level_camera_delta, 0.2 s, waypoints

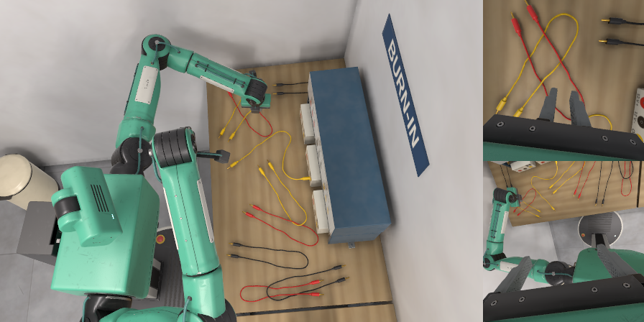R -194 961 404, -2 97 26, 6 26 -96, 110. L -55 1518 866, -2 97 23, 100 4 -7, 22. Base. Camera 1611, -7 92 39, 100 8 0

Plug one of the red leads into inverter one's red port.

R500500500 L472501555507474503500 B500500500
